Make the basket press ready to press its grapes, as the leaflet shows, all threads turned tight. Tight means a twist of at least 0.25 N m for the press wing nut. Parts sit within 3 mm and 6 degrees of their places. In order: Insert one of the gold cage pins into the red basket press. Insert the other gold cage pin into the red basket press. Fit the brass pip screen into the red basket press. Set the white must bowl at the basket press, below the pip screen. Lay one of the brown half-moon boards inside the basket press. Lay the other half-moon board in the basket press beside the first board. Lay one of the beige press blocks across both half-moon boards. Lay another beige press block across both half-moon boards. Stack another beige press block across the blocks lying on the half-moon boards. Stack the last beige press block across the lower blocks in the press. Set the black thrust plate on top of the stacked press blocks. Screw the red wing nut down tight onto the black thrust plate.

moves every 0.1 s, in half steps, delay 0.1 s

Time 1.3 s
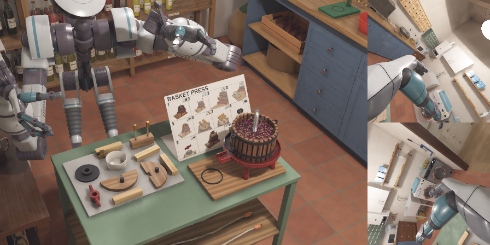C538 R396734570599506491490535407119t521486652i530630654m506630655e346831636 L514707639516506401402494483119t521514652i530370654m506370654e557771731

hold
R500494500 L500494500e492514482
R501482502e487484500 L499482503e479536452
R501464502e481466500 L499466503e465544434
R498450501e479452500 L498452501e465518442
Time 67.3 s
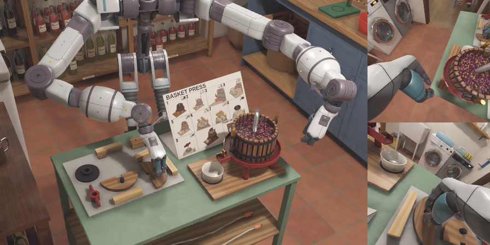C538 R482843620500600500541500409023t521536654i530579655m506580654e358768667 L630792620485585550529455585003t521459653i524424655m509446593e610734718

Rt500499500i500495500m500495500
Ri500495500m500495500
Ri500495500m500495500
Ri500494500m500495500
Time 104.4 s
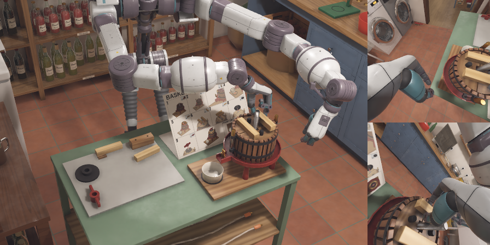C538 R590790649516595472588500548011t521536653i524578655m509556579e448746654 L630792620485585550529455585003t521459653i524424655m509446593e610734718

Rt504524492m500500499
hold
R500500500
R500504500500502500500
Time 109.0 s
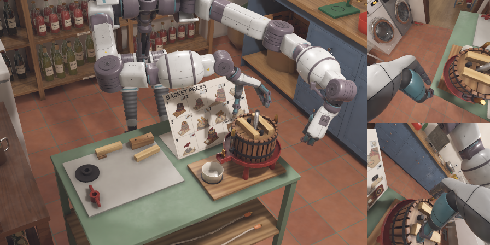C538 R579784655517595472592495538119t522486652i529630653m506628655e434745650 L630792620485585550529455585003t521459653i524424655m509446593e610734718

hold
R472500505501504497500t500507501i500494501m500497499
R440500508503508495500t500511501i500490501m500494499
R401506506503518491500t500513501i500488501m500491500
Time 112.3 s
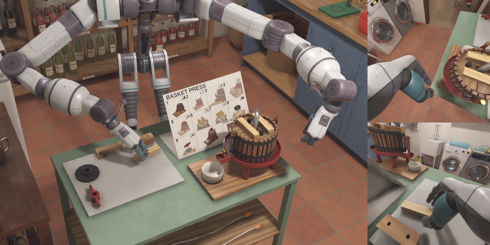C538 R461841644530593523561500421045t521525653i530591654m506590655e324772698 L630792620485585550529455585003t521459653i524424655m509446593e610734718

R500522500i500496500m500495500
R500512500t500503500i500496500m500495500
Rt500504500i500496500m500495500
Ri500496500m500495500
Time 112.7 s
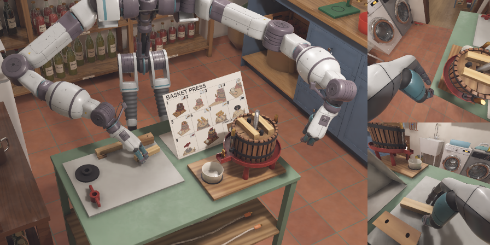C538 R462846644530593523561500421036t522529653i530586654m506584655e325774698 L630792620485585550529455585003t521459653i524424655m509446593e610734718

Rt500504500i500496500m500495500
Rt500504500i500496500m500495500
Rt500504500i500495500m500494500
Rt500499500i500495500m500500499
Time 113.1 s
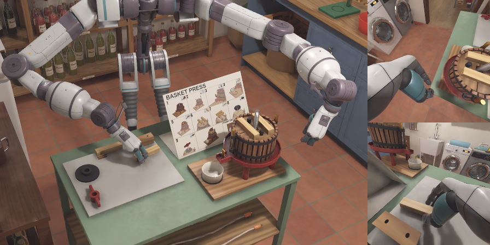C538 R462846644530593523561500421027t522532653i530581654m506579655e325774698 L630792620485585550529455585003t521459653i524424655m509446593e610734718

Ri500495500
R502502499t500505499i500499500m500497499
Rt500513497i500496498m500494499
Rt501519496i500493497m500493499
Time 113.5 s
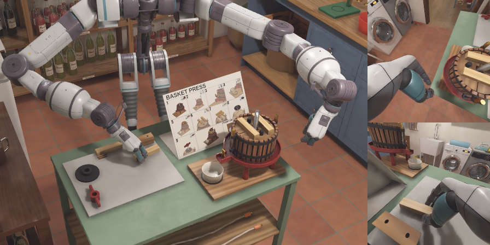C538 R462846644530593523561500421026t522531653i530577655m506578654e325774698 L630792620485585550529455585003t521459653i524424655m509446593e610734718

Rt501519496i500491497m500493498
hold
hold
Rm501493497
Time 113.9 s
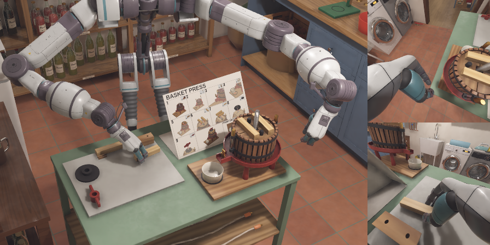C538 R462846644530593523561500421023t522534653i530578654m505577655e325774698 L630792620485585550529455585003t521459653i524424655m509446593e610734718

R500498500t501517495
R502480499
R506454494e496480489
R523428474e510478472
R543414455e529484453
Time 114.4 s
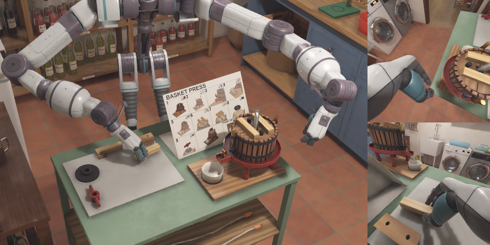C538 R462842644530593523561500421023t522534653i530578654m506577655e325772697 L630792620485585550529455585003t521459653i524424655m509446593e610734718

R566406448
R581406452500502500500
R594408466
R601412481500504500500
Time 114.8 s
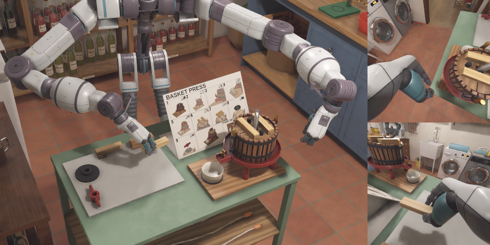C538 R474824635530593523561500421023t522534653i530578654m506577655e334771687 L630792620485585550529455585003t521459653i524424655m509446593e610734718

R606416498500504500500e587502431
R610420510498506501500e594498433
R612424517498506501500
R614428523498506501500
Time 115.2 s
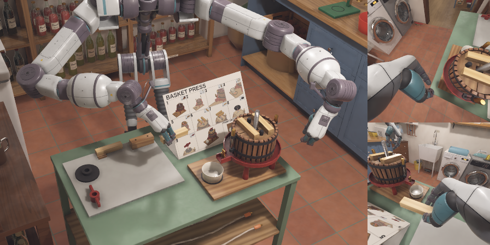C538 R495807633530593522558500419023t522534653i530578654m506577655e351772673 L630792620485585550529455585003t521459653i524424655m509446593e610734718

R616436529500506500500
R619438532500506500500e620494448
R621442531500508500500e625488450
R623446531498508501500e629484458
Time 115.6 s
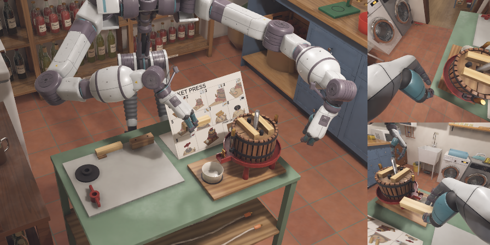C538 R518794638531593521555500416023t522534653i530578654m506577655e374772662 L630792620485585550529455585003t521459653i524424655m509446593e610734718

R624454528500506500500e634486466
R627456523498506501500e636482472
R629466518500506500500e636482480
R629472512497506499500e633480490
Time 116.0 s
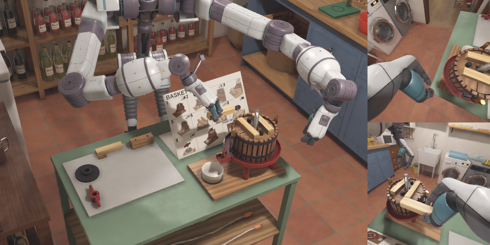C538 R543784644532593520551501414023t522534653i530578654m506577655e400768655 L630792620485585550529455585003t521459653i524424655m509446593e610734718

R620482500t500516496m500492497e619482498
R602494491497504499500e597486503
R565516486
R531526486
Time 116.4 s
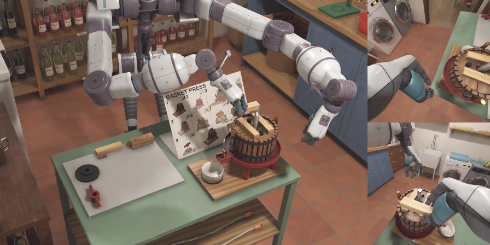C538 R567780645532593518548501412023t522534653i530578654m506577655e425765654 L631792620485585550529455585003t521459653i524424655m509446593e610734718

R507522489
hold
hold
hold
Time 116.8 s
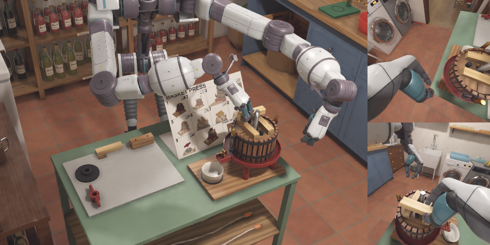C538 R571783643532593518548500412023t522534653i530578654m506577655e429766654 L630792620485585550529455585003t521459653i524424655m509446593e610734718

R500502500
hold
hold
hold
